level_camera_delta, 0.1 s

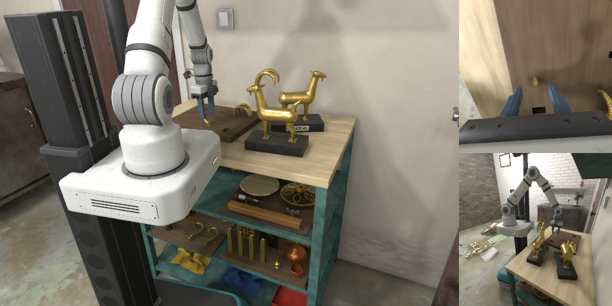R -112 418 1166, 0 100 0, 55 0 84, 47. Base. Camera 497, -3 46 89, 100 6 0

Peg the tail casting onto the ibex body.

R500519500500500500488 B500500500
